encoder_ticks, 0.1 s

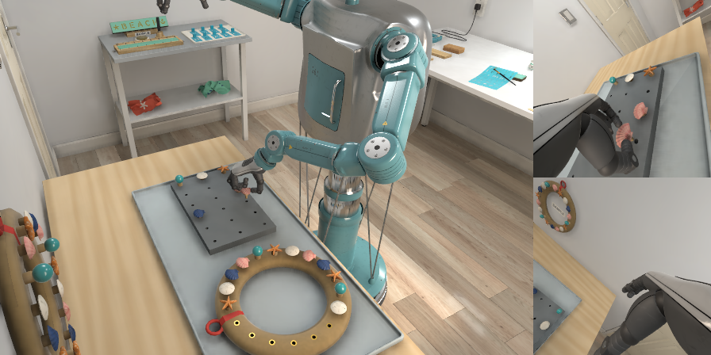R joints 114 33 -59 95 75 -111 55, 490 -170 535, 0 0 -100, 100 0 0, 96, tips 15 -12 123, 21 106 124, 4 106 125. L joints 58 43 -83 110 35 -50 39, 442 100 59, 1 -1 -100, -77 64 -2, 15, tips 17 -26 107, 17 -66 108, 6 -44 66. Torso joints 353. Base. Camera 838 1033 820, -37 -73 -57, -89 45 0
3340,2421,1377,3125,2899,783,2669,96,15,-12,123,21,106,124,4,106,125,2703,2536,1100,3305,2441,1482,2487,15,17,-26,107,17,-66,108,6,-44,66,353,0,0,2048

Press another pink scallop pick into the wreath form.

3340,2421,1377,3125,2899,783,2669,96,15,-12,123,21,106,124,4,106,125,2705,2536,1101,3307,2445,1479,2486,11,17,-27,106,18,-62,106,7,-44,66,353,0,0,2048
